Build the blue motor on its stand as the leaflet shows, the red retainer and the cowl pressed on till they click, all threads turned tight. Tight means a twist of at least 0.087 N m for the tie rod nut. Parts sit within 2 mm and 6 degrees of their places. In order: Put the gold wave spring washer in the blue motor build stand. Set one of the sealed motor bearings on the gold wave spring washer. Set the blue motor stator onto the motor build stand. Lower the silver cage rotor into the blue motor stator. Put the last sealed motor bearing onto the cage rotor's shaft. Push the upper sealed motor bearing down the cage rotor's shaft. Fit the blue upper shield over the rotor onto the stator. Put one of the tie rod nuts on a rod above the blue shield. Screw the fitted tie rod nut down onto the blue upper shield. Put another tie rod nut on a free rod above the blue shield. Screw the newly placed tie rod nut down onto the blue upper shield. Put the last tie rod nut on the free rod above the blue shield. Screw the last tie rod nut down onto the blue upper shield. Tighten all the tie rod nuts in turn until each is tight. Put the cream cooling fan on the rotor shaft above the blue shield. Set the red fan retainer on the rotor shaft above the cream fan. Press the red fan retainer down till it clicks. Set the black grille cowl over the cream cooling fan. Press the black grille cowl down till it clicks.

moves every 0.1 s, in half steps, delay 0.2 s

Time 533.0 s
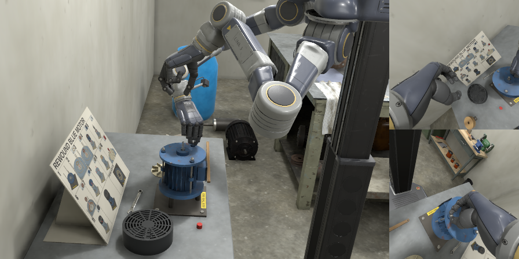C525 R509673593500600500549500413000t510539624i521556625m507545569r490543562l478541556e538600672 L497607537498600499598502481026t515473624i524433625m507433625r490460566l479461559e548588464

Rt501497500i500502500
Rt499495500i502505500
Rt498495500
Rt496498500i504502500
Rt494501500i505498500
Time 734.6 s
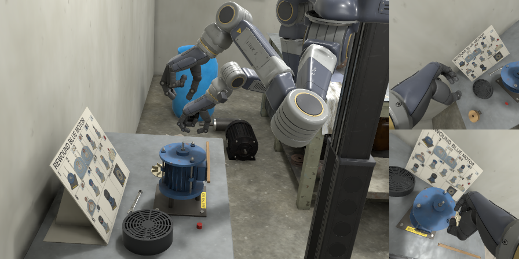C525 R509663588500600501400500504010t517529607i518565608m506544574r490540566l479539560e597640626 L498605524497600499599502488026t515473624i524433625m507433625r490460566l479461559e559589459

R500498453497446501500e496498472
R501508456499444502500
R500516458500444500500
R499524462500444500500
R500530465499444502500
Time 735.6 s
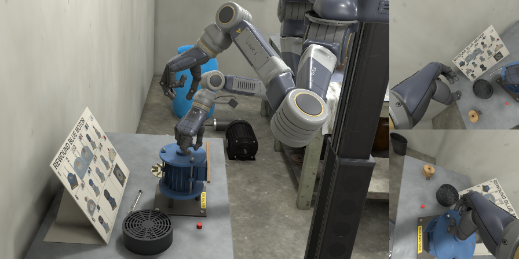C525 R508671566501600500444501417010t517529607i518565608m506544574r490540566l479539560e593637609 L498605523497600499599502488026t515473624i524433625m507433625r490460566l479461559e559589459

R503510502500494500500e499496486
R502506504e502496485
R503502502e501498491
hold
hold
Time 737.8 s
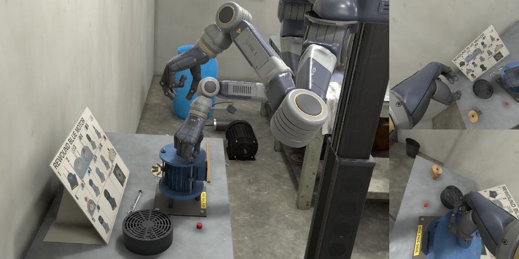C525 R508676565500600500453500411000t518535606i519556609m506544574r490540566l479539560e592637606 L498605523497600499599502488026t515473624i524433625m507433625r490460566l479461559e559589459

Rt502517488i504480487m500500497r500500497l501500497
Rt504524481i506474479
Ri505475479m500500497r500500497
Rt504526481i506474479m500500497r500500497l501501497
Rm500500497
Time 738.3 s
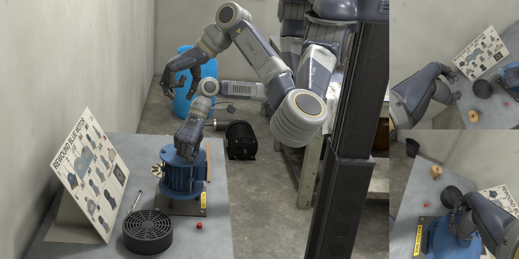C525 R508677565500600500453500412000t518536607i520555609m506544572r490540564l479539558e592637606 L498605523497600499599502488026t515473624i524433625m507433625r490460566l479461559e559589459

Rm500500497r500500497
Rm500500497r500501497l500500498
hold
Rm500500497r500501497l500500498
hold
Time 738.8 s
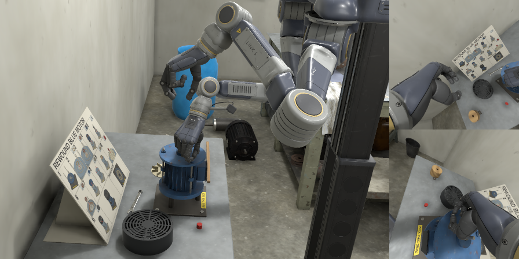C525 R508676565500600500453500411000t518536607i519556609m506544568r490540560l479540554e592637606 L498605523497600499599502488026t515473624i524433625m507433625r490460566l479461559e559589459

Rt503525480m500500497r500501498l500501498
hold
hold
Rm500501499r499502499l500501500
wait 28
R503502502500510500500
R502502504500520500500
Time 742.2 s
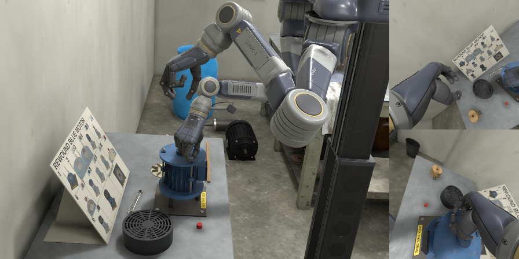C525 R508676565500600500453500411000t518536607i518556609m506545563r490543556l478542551e592637606 L498605523497600499599502488026t515473624i524433625m507433625r490460566l479461559e559589459

R502502504500526500500
R502502504500528500500
R502502504500526500500
R502502504500524500500
R503502502500516500500
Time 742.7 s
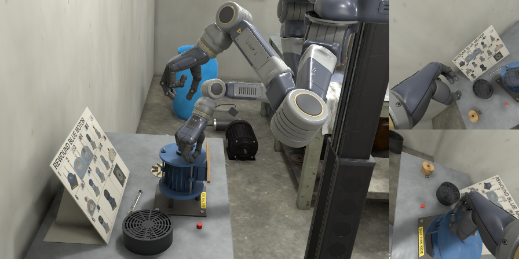C525 R508676566500600500437500422000t518536607i518556609m506545563r490543556l478542551e595638609 L498605523497600499599502488026t515473624i524433625m507433625r490460566l479461559e559589459

hold
hold
hold
hold
hold
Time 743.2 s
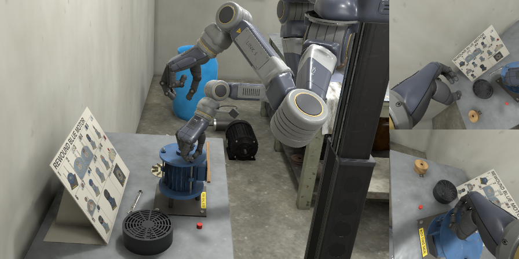C525 R508676566500600500430500429000t518536607i518556609m506545563r490543556l478542551e597638610 L498605523497600499599502488026t515473624i524433625m507433625r490460566l479461559e559589459

hold
hold
hold
hold
hold
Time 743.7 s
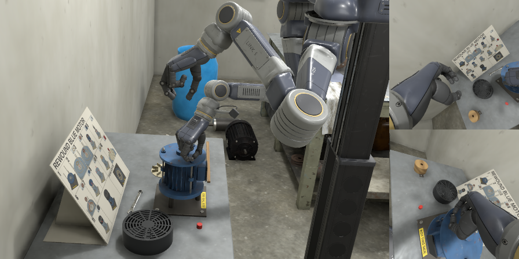C525 R508676566500600500430500429000t518536607i518556609m506545563r490543556l478542551e597638610 L498605523497600499599502488026t515473624i524433625m507433625r490460566l479461559e559589459

hold
hold
hold
hold
hold
hold
hold
hold
hold
hold
hold
hold
hold
hold
hold
hold
hold
hold
hold
hold
hold
hold
hold
hold
hold
hold
hold
hold
hold
hold
Rt503525479
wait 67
Rt502525478i506474479
hold
hold
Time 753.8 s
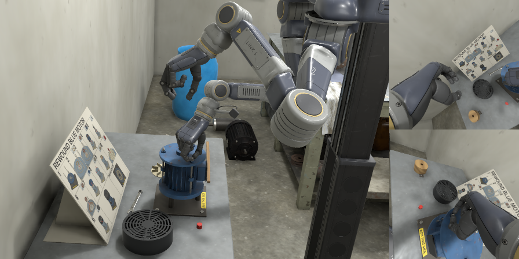C525 R508676566500600500430500429000t518536607i518556609m506545563r490543556l478542551e597638610 L498605523497600499599502488026t515473624i524433625m507433625r490460566l479461559e559589459

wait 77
Ri506474480
hold
hold
hold
hold
hold
hold
hold
hold
hold
hold
hold
hold
hold
hold
hold
hold
hold
hold
hold
hold
hold
hold
hold
hold
hold
hold
hold
hold
hold
hold
hold
hold
hold
hold
R502500504500516500500e507500509
R502502504500532500500
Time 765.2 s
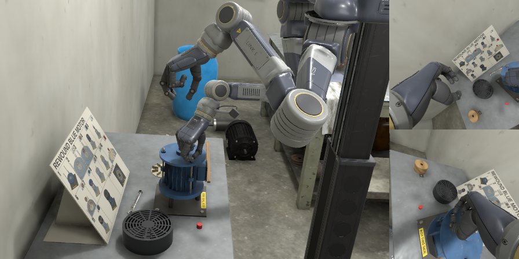C525 R508676566500600500430500429000t518536607i518556609m506545563r490543556l478542551e597638610 L498605523497600499599502488026t515473624i524433625m507433625r490460566l479461559e559589459

R503502502500536500500
R505502503500534500500
R503502502500522500500
Rt504522480
hold
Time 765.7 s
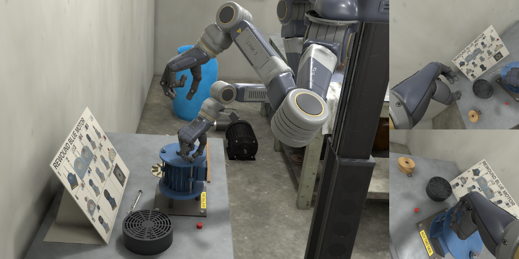C525 R508676566499600500415499448000t516539605i518556610m506545563r490543556l478542551e601637610 L498605523497600499599502488026t515473624i524433625m507433625r490460566l479461559e559589459

hold
hold
Rt504523481
R503498502500500500500
Ri506474479
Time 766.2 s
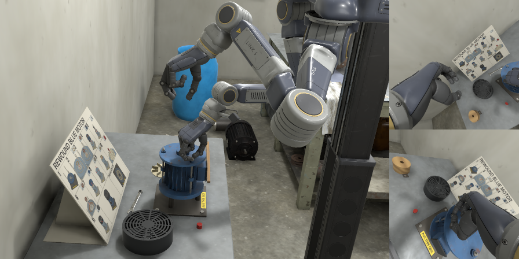C525 R508676566499600500413499450000t516538605i519556610m506545563r490543556l478542551e602637609 L498605523497600499599502488026t515473624i524433625m507433625r490460566l479461559e559589459

hold
hold
hold
hold
hold
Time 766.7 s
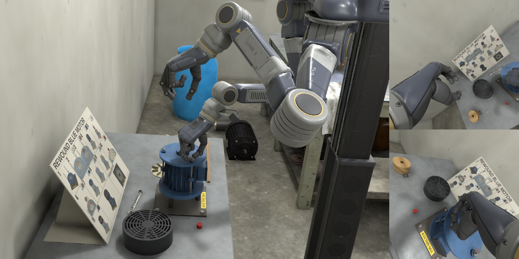C525 R508676566499600500413499450000t516538605i519556610m506545563r490543556l478542551e602637610 L498605523497600499599502488026t515473624i524433625m507433625r490460566l479461559e559589459

hold
hold
hold
hold
hold
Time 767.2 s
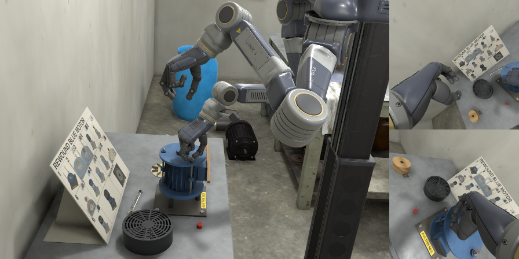C525 R508676566499600500413499450000t516538605i519556610m506545563r490543556l478542551e602637610 L498605523497600499599502488026t515473624i524433625m507433625r490460566l479461559e559589459

hold
Rt505523481i506474478
hold
hold
hold
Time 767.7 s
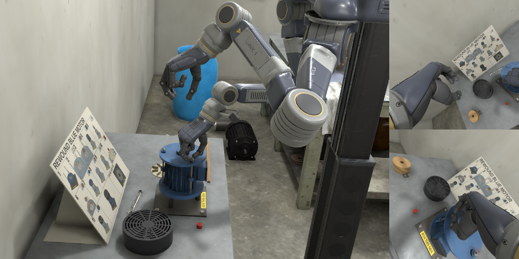C525 R508676566499600500413499450000t516538605i519556610m506545563r490543556l478542551e602637610 L498605523497600499599502488026t515473624i524433625m507433625r490460566l479461559e559589459

hold
Rt505522482
hold
hold
R503500502
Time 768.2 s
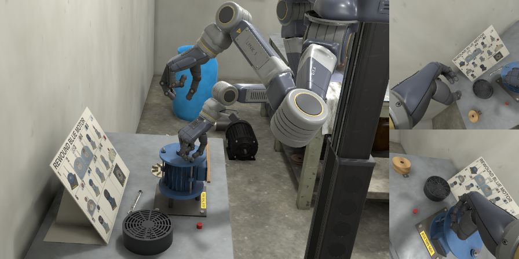C525 R508676566499600500413499450000t516538605i519556610m506545563r490543556l478542551e602637610 L498605523497600499599502488026t515473624i524433625m507433625r490460566l479461559e559589459

hold
hold
hold
hold
hold
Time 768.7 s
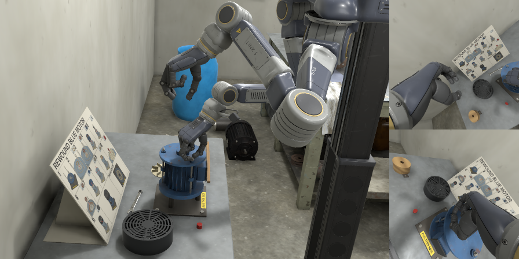C525 R508676566499600500413499450000t516538605i519556610m506545563r490543556l478542551e602637610 L498605523497600499599502488026t515473624i524433625m507433625r490460566l479461559e559589459

hold
hold
hold
hold
hold
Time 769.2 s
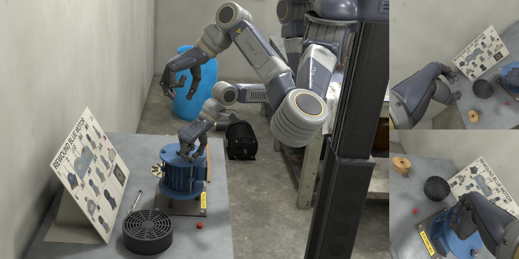C525 R508676566499600500413499450000t516538605i519556610m506545563r490543556l478542551e602637610 L498605523497600499599502488026t515473624i524433625m507433625r490460566l479461559e559589459

hold
Rt505522483
hold
Ri506474477
hold
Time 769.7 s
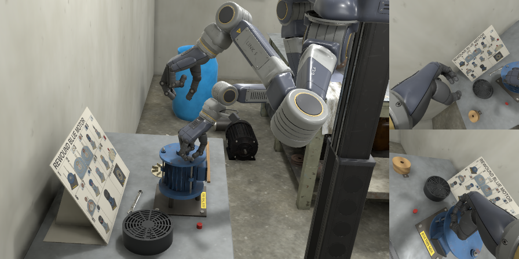C525 R508676566499600500413499450000t516538605i519556610m506545563r490543556l478542551e602637610 L498605523497600499599502488026t515473624i524433625m507433625r490460566l479461559e559589459

hold
hold
hold
hold
hold
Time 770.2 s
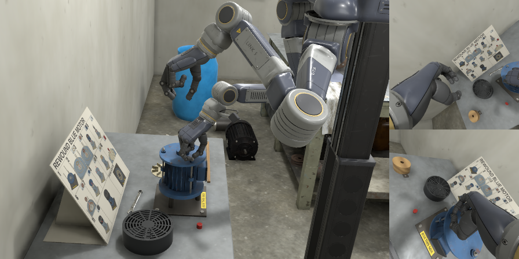C525 R508676566499600500413499450000t516538605i519555610m506545563r490543556l478542551e602637610 L498605523497600499599502488026t515473624i524433625m507433625r490460566l479461559e559589459

hold
hold
hold
hold
hold
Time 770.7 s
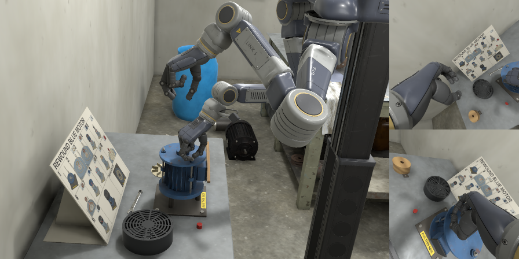C525 R508676566499600500413499450000t516538605i519555610m506545563r490543556l478542551e602637610 L498605523497600499599502488026t515473624i524433625m507433625r490460566l479461559e559589459

hold
Rt506522484
hold
hold
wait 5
R503500502500514500500i507474476
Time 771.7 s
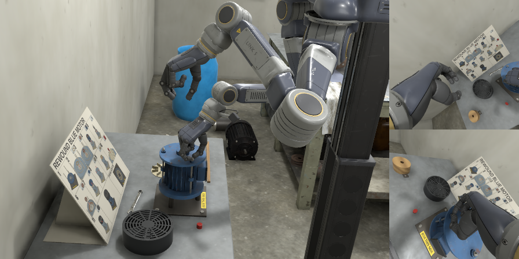C525 R508676566499600500413499450000t517538605i519555610m506545563r490543556l478542551e602637610 L498605523497600499599502488026t515473624i524433625m507433625r490460566l479461559e559589459

R503500502500528500500
R503500502500532500500
R503500502500530500500
R503500502500520500500
Ri507474477
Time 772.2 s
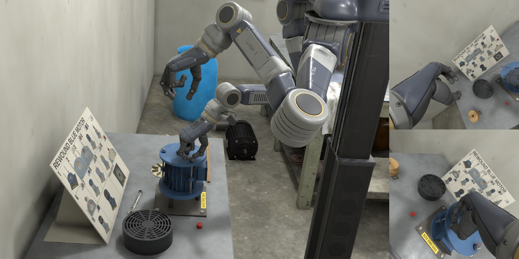C525 R508676566499600499407498464000t516538605i518555610m506545563r490543556l478542551e605634605 L498605523497600499599502488026t515473624i524433625m507433625r490460566l479461559e559589459

R504500500i506477480
Rt506523483
Rt505518488i505482486
Rt502507497i502493496
Rt500499500i500501500
Rt500498500i499502500
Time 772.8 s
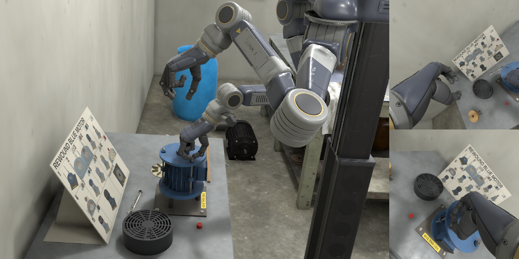C525 R508676566498600500404498473000t516538605i519553608m506545563r490543556l478542551e607633602 L498605523497600499599502488026t515473624i524433625m507433625r490460566l479461559e559589459

Rt500496500i499503500
Rt500495501i499504500
Rt500493501i498510499m500499505r500498504l501498502
Rt501496501m500499506r500499504l500499503
Ri499505500m500500506r500498507l501498506
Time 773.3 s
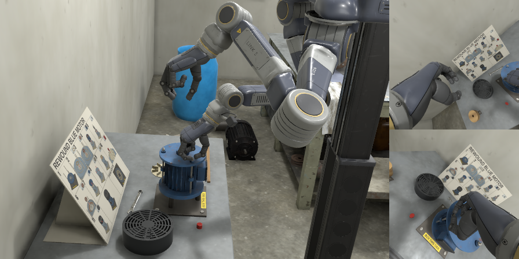C525 R509676565499600500404499473002t516533606i519557608m506545563r490543556l478542551e607633602 L498605523497600499599502488026t515473624i524433625m507433625r490460566l479461559e559589459

Rm500500506r500500504
Rm500500505r500500504l500500503
Rm500499504r500500502l500500502
Rm500500502r500500502
Rm500500502
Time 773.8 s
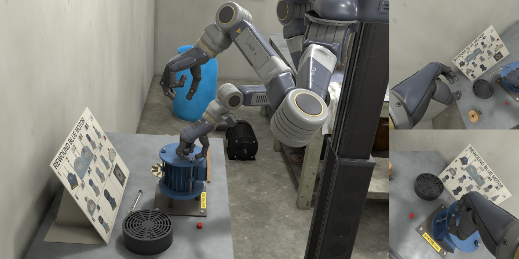C525 R508676566499600500404499473008t517530606i518564608m506544572r490541563l478540557e607633602 L498605523497600499599502488026t515473624i524433625m507433625r490460566l479461559e559589459

Rm500500501r500500501l501500501
R502494504t500499500i500501500r500499501
R502478504500496500500
R504458505500488500500r500499501
R509450520500472500500
R517452538501456498500
R523460558501448498500
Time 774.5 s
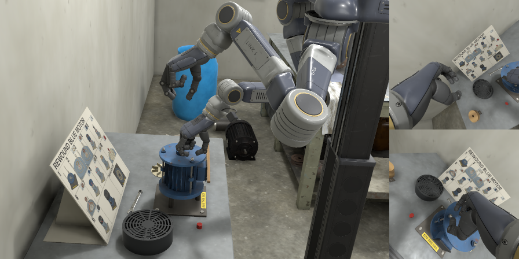C525 R509672566499600500405499469009t517530606i518565608m506543574r490540566l479539559e606633602 L498605523497600499599502488026t515473624i524433625m507433625r490460566l479461559e559589459

R528468570500446500500
R522480572498444499500
R513494568498442499500
R502512559501444498500
R492526549501446498500
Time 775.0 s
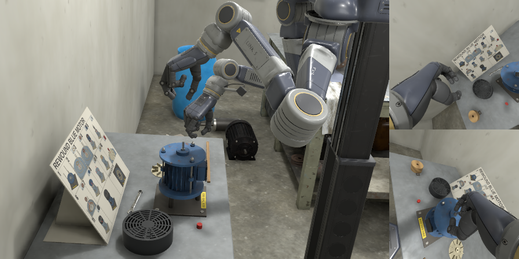C525 R514662581499600500430499429010t517529606i518565608m506543574r490540566l479539559e599639621 L498605524497600499599502488026t515473624i524433625m507433625r490460566l479461559e559589459

R482536538501448498500
R477540526498456499500
R482536515498470499500
R491528507500482500500
R498518499500490500500e485494517
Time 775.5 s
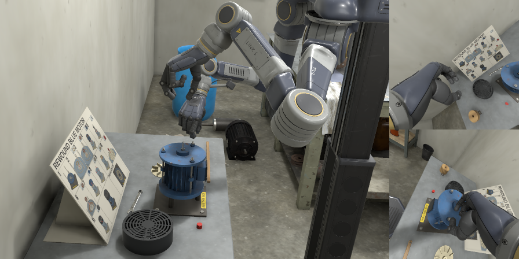C525 R511668592500600501469501405010t517529606i518565608m506543574r490540566l479539559e582638647 L498605523497600499599502488026t515473624i524433625m507433625r490460566l479461559e559589459

R504510498e495496509
hold
hold
R501500503
hold
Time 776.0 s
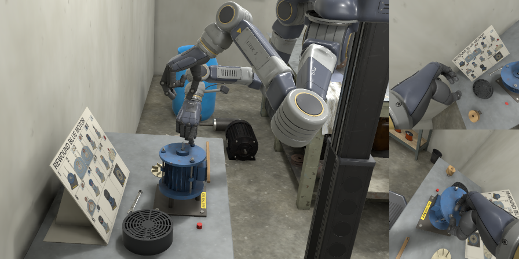C525 R509674593500600500481500402010t517529606i518565608m506543574r490540566l479539559e579637651 L498605523497600499599503488026t515473624i524433625m507433625r490460566l479461559e560589459

R502500501
hold
hold
R503500499
hold
hold
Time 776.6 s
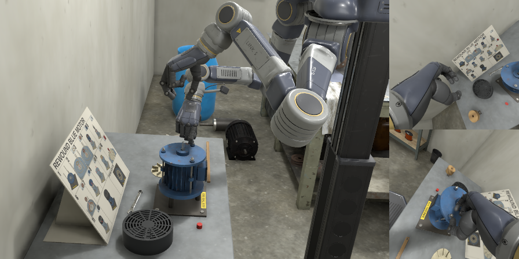C525 R509674593500600500481500402010t517529606i518565608m506543574r490540566l479539559e579637651 L498605524497600499599502488026t515473624i524433625m507433625r490460566l479461559e560589459

hold
R502504501499500502500t500501500i500499500
R502508501
R503510502500502500500
R502510501
R502506501
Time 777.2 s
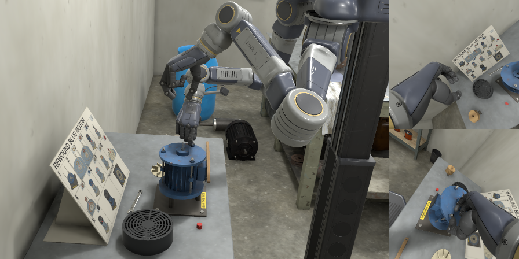C525 R508675593500600500481500402009t517530606i518564608m506543574r490540566l479539559e579637650 L498605524497600499599502488026t515473624i524433625m507433625r490460566l479461559e560589459

hold
hold
Rt500503500i500495500
Rt500504500i501495500
Ri501494500
Rt500503500i501494500
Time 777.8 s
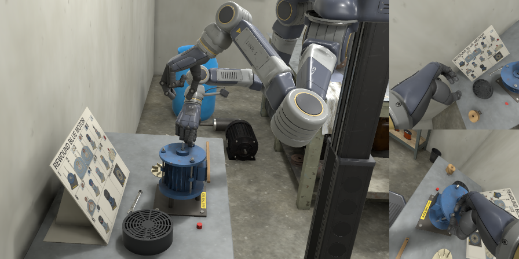C525 R508677593500600500480500402006t517532606i518562608m506543574r490540566l479539559e580637650 L498605524497600499599502488026t515473624i524433625m507433625r490460566l479461559e560589459

Ri500494500
Rt500502500i500494500
Rt500502500i500499499
Rt501501498i501496497
Rt501505496i502493495m500500497r500500497l500500498
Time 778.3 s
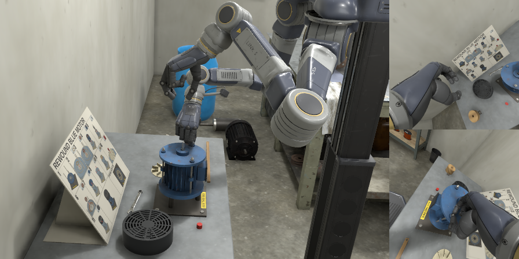C525 R508676593500600500480500402000t517535607i518555609m506543574r490540566l479539559e580637650 L498605523497600499599502488026t515473624i524433625m507433625r490460566l479461559e560589459

Rt501507495i502490494
R503500502m500500497r500500497l501500497
Rt500509495i501489494m500500497r500500497
Rm500500497l501501498
Ri500490494m500500497r500500497l500500498
Rt502510496i495492495m500500497r500500497l500500498
hold
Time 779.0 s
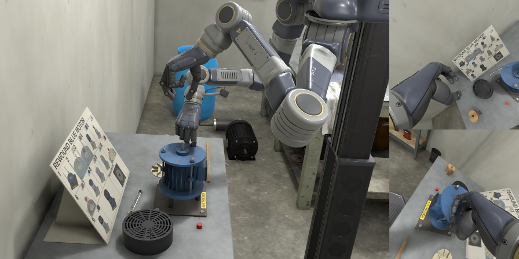C525 R508677593500600500480500402000t517535606i523554608m506544570r490540562l479539556e580637650 L498605523497600499599502488026t515473624i524433625m507433625r490460566l479461559e560589459

Rt504509495m500500497r500501497l500501498
hold
hold
Rm500501498r500501499l500501498
hold
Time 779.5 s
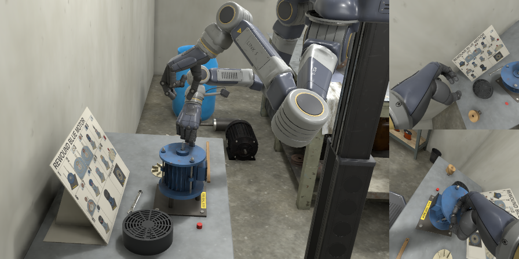C525 R509677593500600500480500402000t517535606i519555609m506544565r490541558l478541553e580637650 L498605523497600499599502488026t515473624i524433625m507433625r490460566l479461559e560589459

hold
Rm500501499r500501499
hold
hold
Rt501506497i501496497m500499502r500499501l500500501
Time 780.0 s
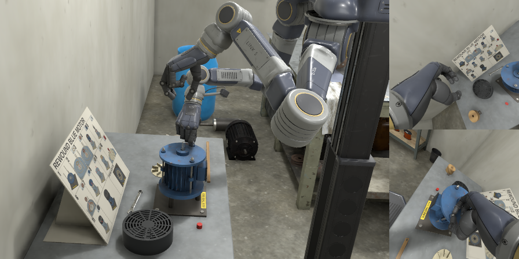C525 R508677593500600500480500402000t518535606i519555609m506545563r490541557l478541551e580637650 L498605523497600499599502488026t515473624i524433625m507433625r490460566l479461559e560589459

Rt500499500i500504500m500499503r500499503l500499502
Rt499498500i501505500m500499503
Rt496498500i503503500m500500503r500500503l501499502
Rt493499500i507500500
Rt492501500i508497500m500500502r500500502l501500502
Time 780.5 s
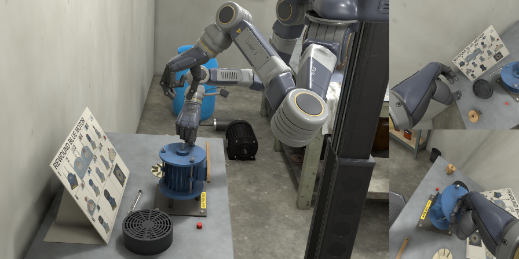C525 R508677593500600500480500402001t518534606i519557608m506544565r490541559l478541552e580637650 L498605524497600499599502488026t515473624i524433625m507433625r490460566l479461559e560589459

Rt494502500i505496500
Rt499505499i500494499m500500501r500499502
Rt505509497i495490496m500500501
Rt508511496i493488494l500500501
Rt508508498i494491495m500500501
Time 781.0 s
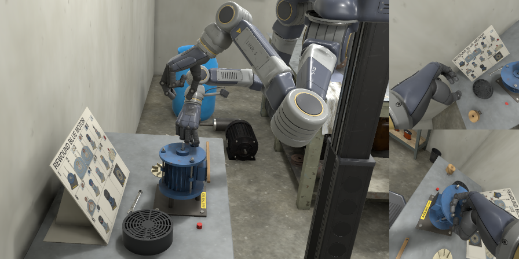C525 R508677593500600500480500402000t509536606i526554608m506544568r490541562l479540555e580637650 L498605524497600499599502488026t515473624i524433625m507433625r490460566l479461559e560589459

Rt509508497
Rt509508496m500500501
Rt509508495
Ri495490493r500500501
Rt509509494
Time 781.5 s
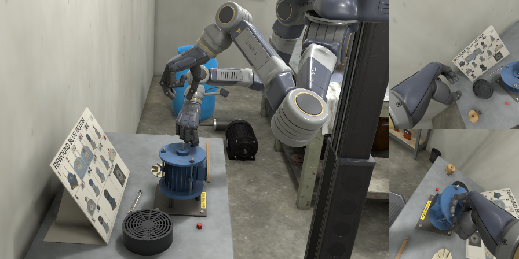C525 R508676593500600500480500402000t511537607i526553609m506544569r490540562l478540556e580637650 L498605523497600499599502488026t515473624i524433625m507433625r490460566l479461559e560589459

Rt509510494i496490493
Ri501490493
Rt507512493i502490494
Rt504500499i500501499
Rt503498499i498504500
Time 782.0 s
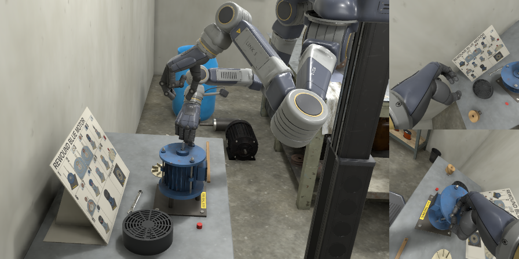C525 R508676593500600500480500402000t515535607i519554610m506544569r490540563l478540556e579637650 L498605523498600499599502488026t515473624i524433625m507433625r490460566l479461559e560589459

Ri499505500
Rt498498499i502503500
R502498501t494499500i506501500
Rt491501500i509498500
Rt491502501i507497500
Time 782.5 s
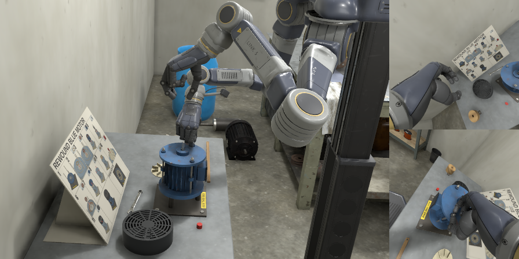C525 R509677593500600500480500402003t517533606i519559609m506544569r490540563l478540556e580637650 L499605524497600499599503488026t515473624i524433625m507433625r490460566l479461559e560589459

Rt496504500i502495499
Rt503507498i497491497
Rt508511496i494488495
Rt509508497i495490495
hold
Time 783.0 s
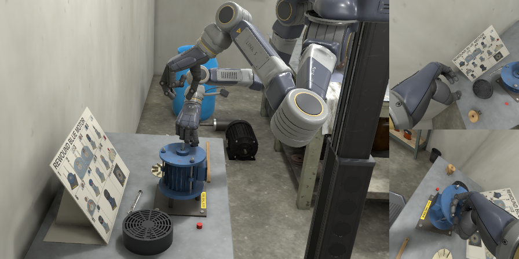C525 R508677593500600500480500402000t510537606i526553608m506544569r490540563l478540556e580637650 L498605524497600499599502488026t515473624i524433625m507433625r490460566l479461559e560589459

Rt508508496
Rt508509495i498491494
Rt508510494
Rt508511493
Rt508511493i499490493
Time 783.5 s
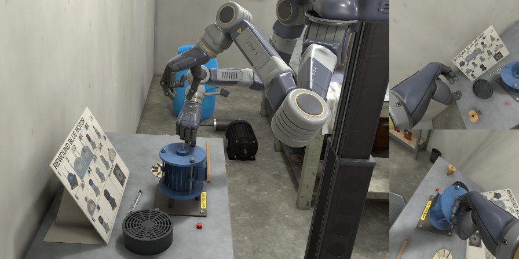C525 R509676593500600500481500402000t512535608i522554610m506544569r490540563l478540556e580637650 L498605523497600499599502488026t515473624i524433625m507433625r490460566l479461559e560589459

hold
Rt508511493i499489493
Rt505499499i496500499
Ri497503499
Rt504497498i499505499
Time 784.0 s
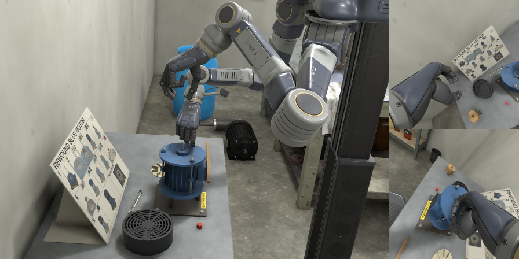C525 R508676593500600500480500402000t515535608i520555610m506544569r490540563l479540556e579637650 L498605523497600499599502488026t515473624i524433625m507433625r490460566l479461559e560589459

Rt500498499i501504500
Rt495498499i504502500
R502498501t492501500i508498500
Rt490502500i508497500
Rt494503501i504496500
